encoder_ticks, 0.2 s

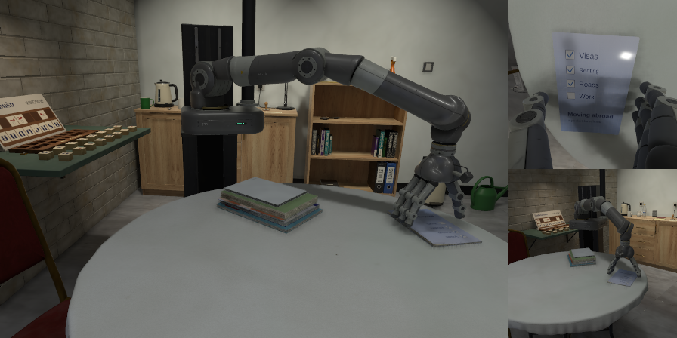R joints -47 77 5 37 -28 79 118, 565 570 40, 0 0 -100, -1 -100 0, 152, tips 0 -92 176, 30 91 177, 0 90 178, -30 91 178. Torso joints 747. Base. Camera 1353 -110 434, -94 20 -29, 20 98 2
1514,2919,2102,2465,1734,2949,3393,152,0,-92,176,30,91,177,0,90,178,-30,91,178,747,0,0,2048

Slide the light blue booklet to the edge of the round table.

1513,2935,2102,2456,1737,2940,3396,136,0,-80,176,30,79,178,0,78,178,-30,79,178,747,0,0,2048
